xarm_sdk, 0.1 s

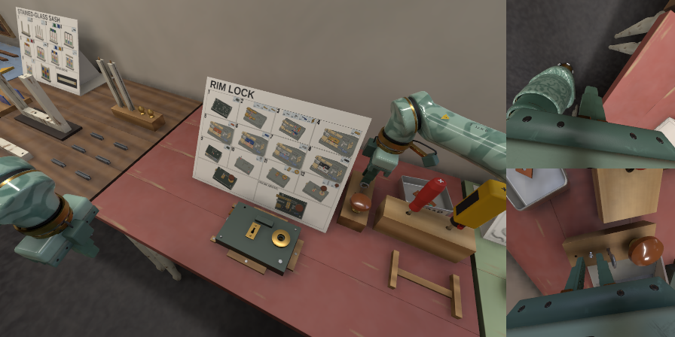R 571 -310 76, 3 7 -100, -90 45 0, 22. L 358 333 98, 0 0 -100, 98 -21 0, 0. Base. Head 0 48. Camera 164 0 565, 67 0 -74, 0 -100 0
right.set_servo_cartesian([571.2, -309.8, 76.3, 179.8, 4.5, -116.4])
right.set_gripper_position(169)
left.set_servo_cartesian([358.0, 332.6, 97.8, 179.8, -0.1, 77.8])
left.set_gripper_position(0)
base.move(0.0, 0.0, 0.0)
head.move(0.0, 48.0)

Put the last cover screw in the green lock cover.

right.set_servo_cartesian([571.3, -309.8, 75.2, 179.9, 4.2, -116.7])
left.set_servo_cartesian([357.9, 332.5, 97.8, 179.8, -0.1, 77.8])
left.set_gripper_position(1)
base.move(0.0, -0.2, 0.0)
